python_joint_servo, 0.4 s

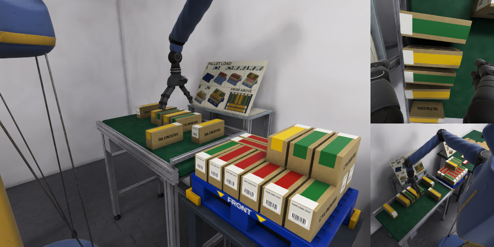R joints 82 51 -111 102 -65 -11 -16, 691 -362 130, 0 0 -100, -91 42 -1, 152, tips 0 -108 166, 15 106 168, -15 106 168. Torso joints 920. Base. Camera -343 -879 372, 87 39 -30, 41 -91 -2
arm.servo_j([1.428, 0.897, -1.929, 1.772, -1.127, -0.191, -0.284])
arm.gripper.move(0.152)
arm.move_thumb(0.000, -0.108, 0.166)
arm.move_index(0.015, 0.106, 0.168)
arm.move_middle(-0.015, 0.106, 0.168)
torso.move(0.920)
base.move(0.000, 0.000, 0.000)

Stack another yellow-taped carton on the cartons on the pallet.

arm.servo_j([1.395, 0.887, -1.932, 1.743, -1.096, -0.205, -0.305])
